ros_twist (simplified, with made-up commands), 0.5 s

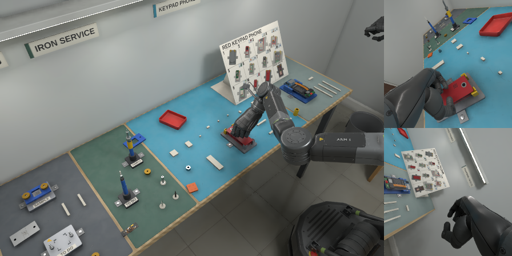R 480 -397 1089, 52 -20 -83, 76 55 35, 4, tips 17 33 106, 18 61 108, 6 43 74, -10 40 66, -22 39 59. L 563 336 839, 6 1 -100, 2 -100 -1, 12, tips 17 -26 107, 18 -63 108, 6 -43 74, -10 -40 66, -22 -39 60. Base. Camera 25 1038 1743, 55 -44 -71, -62 -78 1

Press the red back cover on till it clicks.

right_twist: {linear: {x: 0.000, y: 0.000, z: 0.000}, angular: {x: 0.00, y: 0.00, z: 0.00}}
right_gripper: {position: 0.004}
right_thumb: {thumb_x: 0.000, thumb_y: 0.000, thumb_z: 0.000}
right_index: {index_x: 0.000, index_y: 0.000, index_z: 0.000}
right_middle: {middle_x: 0.000, middle_y: 0.000, middle_z: 0.000}
right_ring: {ring_x: 0.000, ring_y: 0.000, ring_z: 0.000}
right_little: {little_x: 0.000, little_y: 0.000, little_z: 0.000}
left_twist: {linear: {x: -0.001, y: -0.001, z: -0.004}, angular: {x: -0.03, y: 0.07, z: 0.00}}
left_gripper: {position: 0.000}
left_thumb: {thumb_x: 0.002, thumb_y: -0.015, thumb_z: 0.000}
left_index: {index_x: 0.000, index_y: 0.015, index_z: 0.001}
left_middle: {middle_x: 0.000, middle_y: 0.000, middle_z: 0.000}
left_ring: {ring_x: 0.000, ring_y: 0.000, ring_z: 0.000}
left_little: {little_x: 0.000, little_y: 0.000, little_z: 0.000}
cmd_vel: {linear: {x: 0.000, y: 0.000}, angular: {z: 0.000}}
